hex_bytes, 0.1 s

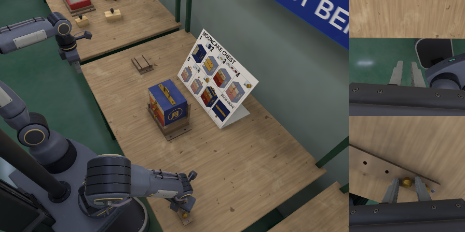R 23 996 260, 0 100 0, 87 0 -50, 33. L -419 763 785, 0 100 0, 43 0 -90, 16. Base. Camera 1023, 0 82 57, 100 0 0

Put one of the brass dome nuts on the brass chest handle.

800800800800800800FFF800800800800800800DA6800800800
